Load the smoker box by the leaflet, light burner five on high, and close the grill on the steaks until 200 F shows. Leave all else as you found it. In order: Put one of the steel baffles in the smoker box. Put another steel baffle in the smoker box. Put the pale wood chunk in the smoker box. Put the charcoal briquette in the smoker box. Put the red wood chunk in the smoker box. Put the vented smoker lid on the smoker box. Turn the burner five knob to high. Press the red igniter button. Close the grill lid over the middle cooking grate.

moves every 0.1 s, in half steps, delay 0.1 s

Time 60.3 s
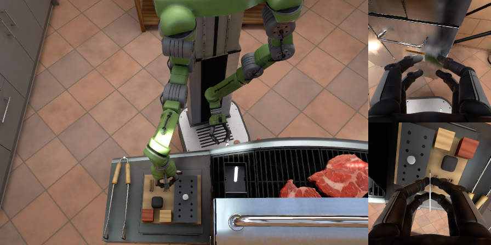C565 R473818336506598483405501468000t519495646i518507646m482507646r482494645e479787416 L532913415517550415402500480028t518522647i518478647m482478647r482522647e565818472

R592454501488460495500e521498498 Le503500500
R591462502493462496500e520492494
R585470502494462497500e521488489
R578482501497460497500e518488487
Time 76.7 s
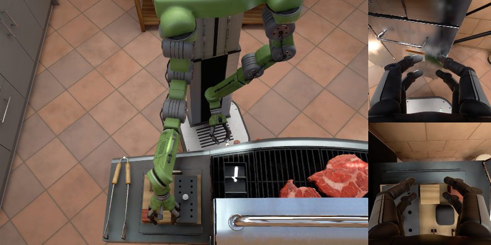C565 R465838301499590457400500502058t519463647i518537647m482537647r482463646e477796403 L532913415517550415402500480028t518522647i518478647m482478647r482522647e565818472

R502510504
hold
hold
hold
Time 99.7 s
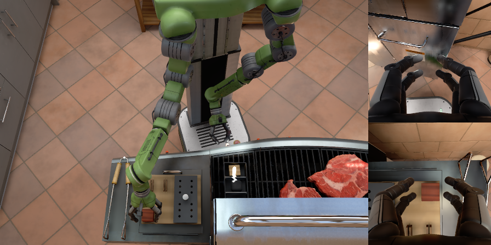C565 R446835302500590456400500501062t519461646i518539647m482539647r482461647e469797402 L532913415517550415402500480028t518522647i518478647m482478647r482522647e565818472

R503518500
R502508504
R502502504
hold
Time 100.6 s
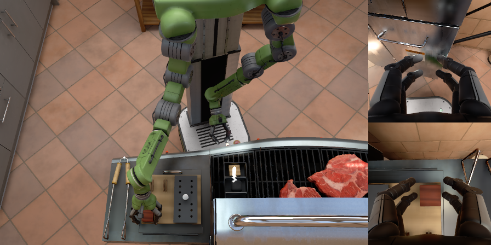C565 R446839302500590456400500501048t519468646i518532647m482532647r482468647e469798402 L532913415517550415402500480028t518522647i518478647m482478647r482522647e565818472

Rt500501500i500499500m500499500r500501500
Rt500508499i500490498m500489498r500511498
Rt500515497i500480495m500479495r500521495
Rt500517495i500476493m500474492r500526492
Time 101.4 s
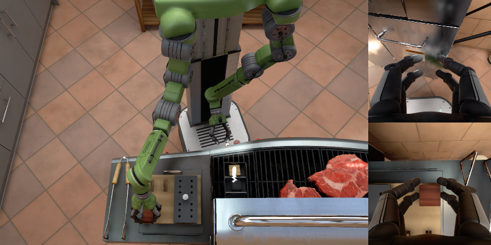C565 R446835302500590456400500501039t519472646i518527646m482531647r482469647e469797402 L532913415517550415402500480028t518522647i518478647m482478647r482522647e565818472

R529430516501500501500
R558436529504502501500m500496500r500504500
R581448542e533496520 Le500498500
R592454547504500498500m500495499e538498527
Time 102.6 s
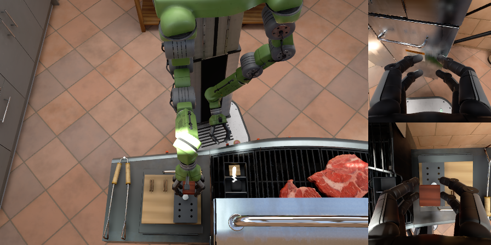C565 R495808325498592461400499502041t519472646i518528646m482530647r482470647e488789415 L532913415517550415402500480028t518522647i518478647m482478647r482522647e564817472

R609488527
R610496520m500493498e538490497
R608510510m500492498r500508498e539498490
R603526500e539506487
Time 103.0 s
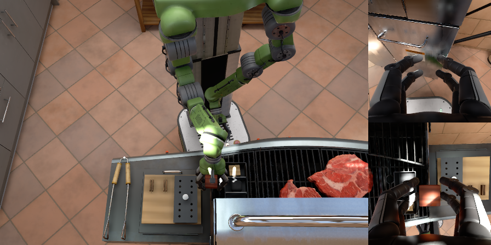C565 R517807328498592462400499502041t519472646i518528646m482530646r482470647e495788415 L532913416517550415402500480028t518522647i518478647m482478647r482522647e564817472

R591546486499498499500
R578564474494498497500
R561572466491500498500m500491499r500509499
R548572466490500499500
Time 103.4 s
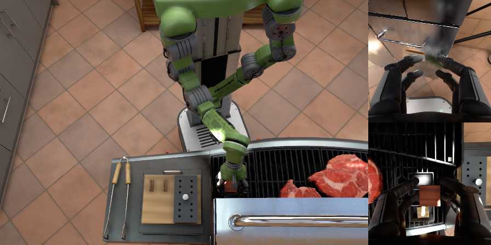C565 R534819323499592460400499502041t519472646i518528646m482530646r482470647e502792412 L532913415517550415402500480028t518522647i518478647m482478647r482522647e564818472

R537562469
R526546478494500500500r500510498
R515526487496500499500
R506512497m500490498
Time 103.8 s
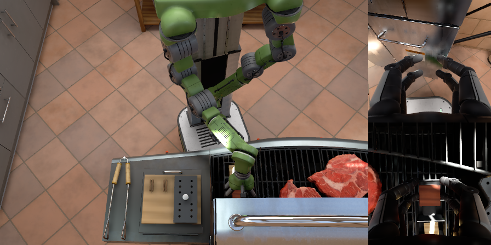C565 R540829318498590457400499502041t519472646i518528646m482530647r482470647e505795409 L532913415517550415402500480028t518522647i518478647m482478647r482522647e564818472

hold
hold
Rr500511497
Rm500489497
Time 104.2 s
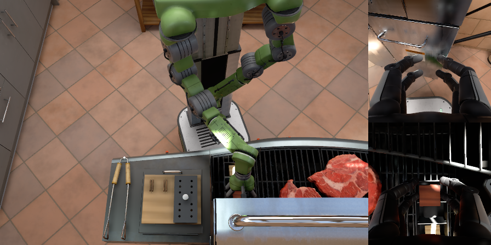C565 R540830318499590456400500502041t519472646i518528646m482530647r482470647e505795410 L532913416517550415402500480028t518522647i518478647m482478647r482522647e564818472

hold
R497498500r500511498
hold
R499498501m500488497
Rr500512497
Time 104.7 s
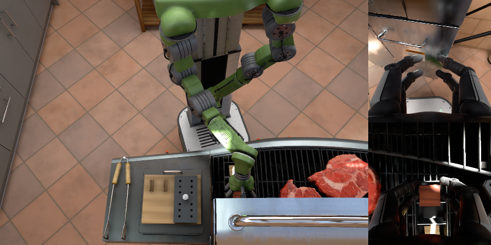C565 R539830317499590456400500502041t519472646i518528646m482529647r482470647e505795410 L532913415517550415402500480028t518522647i518478647m482478647r482522647e564818472

hold
R500502503r500513497
R500516503
R500534503m500488497
R500544503r500513497
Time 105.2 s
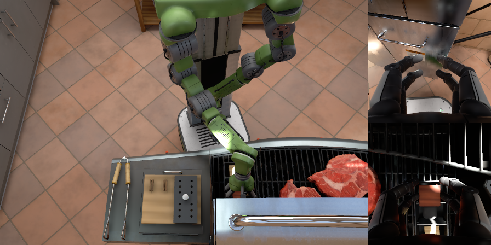C565 R540832317499590456400500502041t519472646i518528646m482529647r482470647e504796410 L532913415517550415402500480028t518522647i518478647m482478647r482522647e564818472

R500542503
R500534503m500487497r500514497
R500524503
R500512503
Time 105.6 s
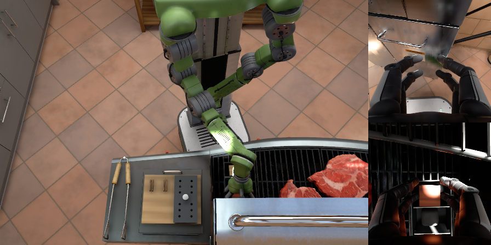C565 R540840317499590457400500502041t519472646i518528646m482529647r482470647e504799411 L532913415517550415402500480028t518522647i518478647m482478647r482522647e564818472

hold
hold
Rm500486497
Rt500497500i500504500m500489497r500511497
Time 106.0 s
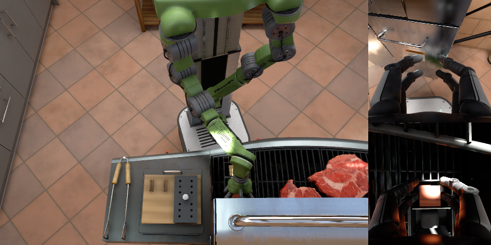C565 R539841317499590456400500502041t519472646i518528646m482530647r482471647e504799411 L532913416517550415402500480028t518522647i518478647m482478647r482522647e564818472

Rt500492500i500508500m500495498r500505498
R501498501m500496498r500503498
R501496501m500496498r500502498
Rm500497499r500500499
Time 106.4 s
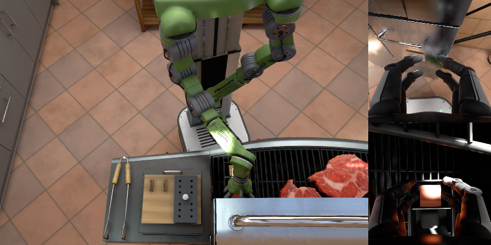C565 R540841317499590457400500502055t519464646i518535646m482532646r482471645e504799411 L532913415517550415402500480028t518522647i518478647m482478647r482522647e564818472

R500494503497500500500r500499500
R500494503m500499499r500498500
Rm500500499r500497500
R501492501m500501500r500497500
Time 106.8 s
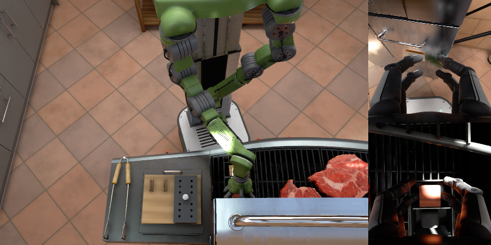C565 R540841317499590456400500502056t519464646i518536646m482531645r482469645e504799412 L532913416517550415402500480028t518522647i518478647m482478647r482522647e564818472

R501484501m500502501r500496501
R499470501m500504501r500496501
R496450504m500504501r500497501
R491432510503498500500
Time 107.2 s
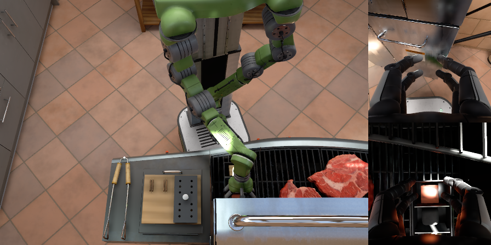C565 R540835318499590455400500502056t519464646i518536646m482535646r482464646e504797411 L532913415517550415402500480028t518522647i518478647m482478647r482522647e564818472

R475420524504494501500
R460414537506490500500
R447414543507490501500e476478511
R438418541510490501500
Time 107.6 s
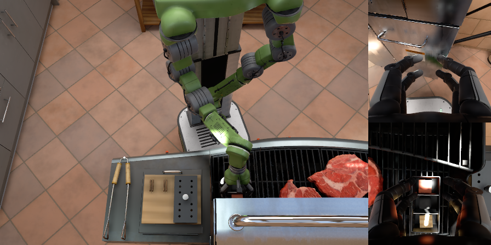C565 R533818324502591458400500496056t519464646i518536646m482536646r482464647e501793413 L532913415517550415402500480028t518522647i518478647m482478647r482522647e564818472

R425430531507488501500
R410446521507488501500
R398468507504490501500
R392486499503490500500
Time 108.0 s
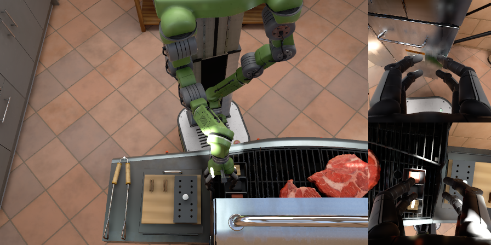C565 R515807328505592462401500488056t519464646i518536646m482536646r482464647e493789415 L532913415517550415402500480028t518522647i518478647m482478647r482522647e564818472

R394510494503490503500
R399532491506488503500e464518494
R415556492510484504500e470524488 Le503500500
R429574494517482505500e475522485
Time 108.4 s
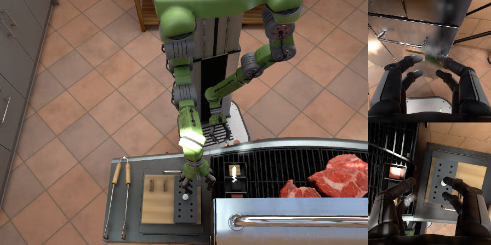C565 R495813327508594466402500479056t519464646i518536646m482536646r482464647e486792415 L532913416517550415402500480028t518522647i518478647m482478647r482522647e564818472

R448580498519484506500
R459578500516486506500
R472562501512488505500
R482542502506492503500
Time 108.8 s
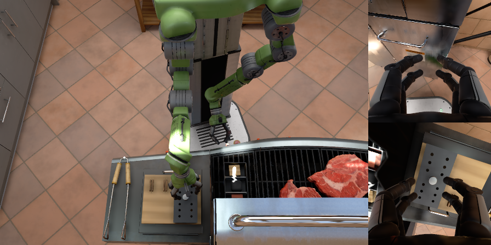C565 R486829326507597478405500468056t519464646i518536646m482536646r482464647e483795412 L532913415517550415402500480028t518522647i518478647m482478647r482522647e564818472

R490520502503496503500
R497504503
R502498504500500500500
hold
